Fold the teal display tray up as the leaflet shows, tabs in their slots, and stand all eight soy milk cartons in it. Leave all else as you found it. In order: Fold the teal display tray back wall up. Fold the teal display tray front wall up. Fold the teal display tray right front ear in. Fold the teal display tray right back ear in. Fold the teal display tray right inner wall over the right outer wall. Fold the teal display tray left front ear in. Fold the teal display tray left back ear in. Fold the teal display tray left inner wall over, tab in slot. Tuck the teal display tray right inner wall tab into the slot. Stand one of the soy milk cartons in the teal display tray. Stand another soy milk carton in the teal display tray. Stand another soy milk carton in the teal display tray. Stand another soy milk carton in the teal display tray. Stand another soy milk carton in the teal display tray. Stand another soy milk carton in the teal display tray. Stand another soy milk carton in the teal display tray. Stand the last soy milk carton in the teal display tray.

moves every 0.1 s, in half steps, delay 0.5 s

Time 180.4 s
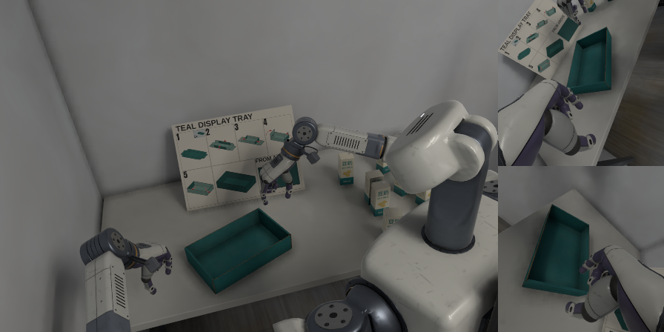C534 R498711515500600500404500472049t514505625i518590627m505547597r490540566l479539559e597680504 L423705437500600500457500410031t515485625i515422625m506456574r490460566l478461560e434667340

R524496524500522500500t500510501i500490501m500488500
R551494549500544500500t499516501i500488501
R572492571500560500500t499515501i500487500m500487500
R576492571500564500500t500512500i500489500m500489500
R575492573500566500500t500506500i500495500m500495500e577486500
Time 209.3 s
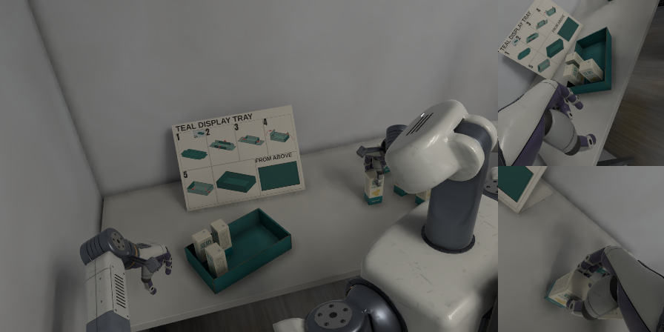C534 R578723546500600500480500598035t515518625i524568625m507568626r490540566l479540559e660662490 L423705437500600500457500410031t515485625i515422625m506456574r490460566l478461560e434667340

Rt501521495r500500497l500500498
Rl500500498
Rr500501497l500500498
R476486487500496500500
R438466465500492500500l500501498
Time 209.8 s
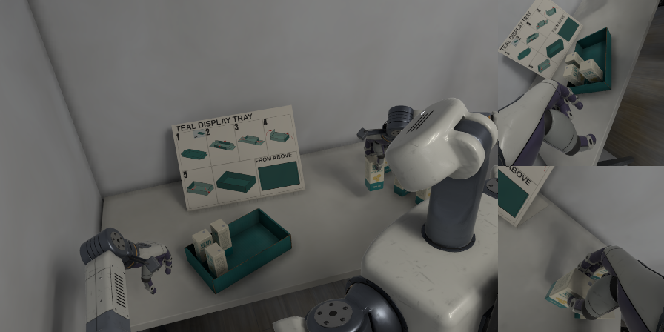C534 R577707545500600500480500598033t515521624i524569625m506569625r490540561l479540555e660659490 L423705437500600500457500410031t515485625i515422625m506456574r490460566l478461560e434666340

R398460445500488500500
R380474434500488500500r499501499e419492550 Le499500498
R374492430500486500500
R375498429500486500500
R375498429500486500500r500501499
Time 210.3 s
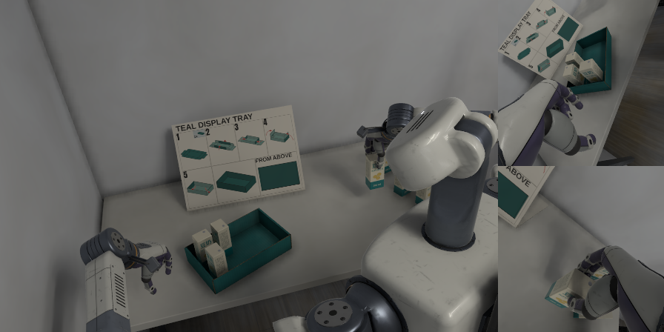C534 R575706544500600500479500598033t515521624i524569625m506569625r491541558l479540552e658659492 L424705437500600500457500410031t515485625i515422625m506456574r490460566l478461560e434666340

R375500429500488500500e382496536
R373500428500488500500e376494528 Le501506502
R373498428500488500500e373496521
R375498428500486500500e368498510
R375498429500486500500e373498501
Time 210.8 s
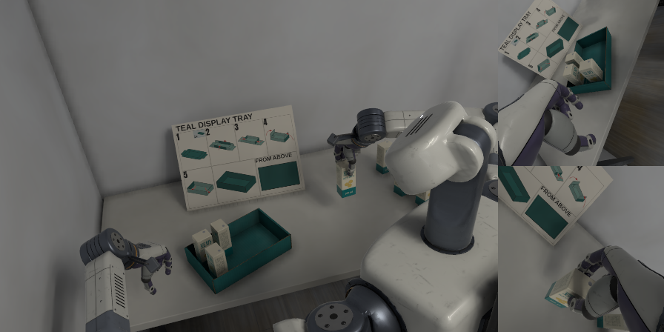C534 R546701528500600500468500595033t515521624i524569625m506569625r490542557l478541551e635658503 L423705437500600500457500410031t515485625i515422625m506456574r490460566l478461560e434666340

R375498429500486500500e371496491
R375500429500488500500e371500482
R375498429501488502500e375498471
R375498429501488502500e378500463
R376502431501486502500e382500453
